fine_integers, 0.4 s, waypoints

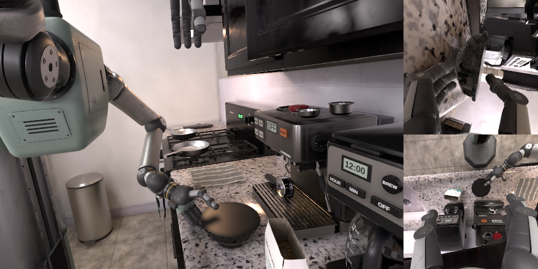R 367 -185 533, 0 0 -100, 0 100 0, 126, tips 0 -75 145, 23 74 147, 0 74 147, -23 74 147. L 399 -56 54, 64 -73 -25, 16 -19 97, 57, tips 0 38 145, 23 -36 146, 0 -36 146, -23 -36 146. Camera 284 -649 441, 17 96 -22, 98 -19 -9
36673,-18497,53282,12,31406,70,12610,0,-7529,14510,2303,7361,14675,0,7361,14675,-2303,7361,14675,39874,-5561,5415,17395,6461,5080,5668,0,3841,14501,2303,-3608,14647,0,-3597,14645,-2303,-3579,14644

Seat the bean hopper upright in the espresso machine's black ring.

36690,-18516,53270,9,31399,71,12610,0,-7528,14510,2303,7360,14675,0,7360,14675,-2303,7360,14675,40066,-5601,5142,17381,6444,5093,4916,0,3341,14501,2303,-3100,14646,0,-3091,14645,-2303,-3073,14644
